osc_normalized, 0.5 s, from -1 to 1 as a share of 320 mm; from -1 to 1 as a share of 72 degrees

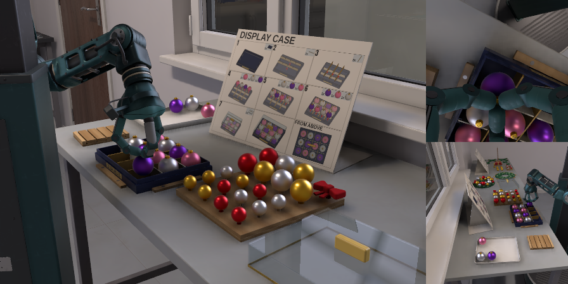R -56 -290 67, 1 3 -100, 90 44 2, 5, tips 0 -10 136, 10 6 136, -10 6 136. Base. Camera -1078 -404 449, 94 -3 -33, -4 -100 -3

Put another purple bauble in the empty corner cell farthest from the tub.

[0.000, -0.001, -0.058, -0.053, 0.002, 0.001, 1.00, 0.000, 0.000, 0.000, 0.000, 0.000, 0.000, 0.000, 0.000, 0.000, 0.000, 0.000, 0.000]
